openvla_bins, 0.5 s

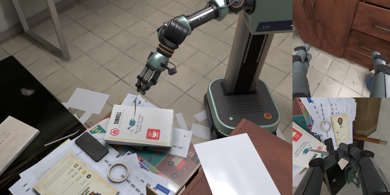R -12 -30 1066, -48 84 26, -56 -7 -82, 0, tips 0 -2 146, 12 3 146, -12 6 148. L 927 160 1212, -33 93 -14, -93 -30 20, 126, tips 0 75 145, 12 -74 147, -12 -74 147. Camera 1760, -3 -66 -75

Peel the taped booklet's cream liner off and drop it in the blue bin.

230 122 129 133 86 72 1 128 133 126 128 124 127 128 125 127 128 128 128 128 128 128 255 128 128 128 128 128 128 128 128 128
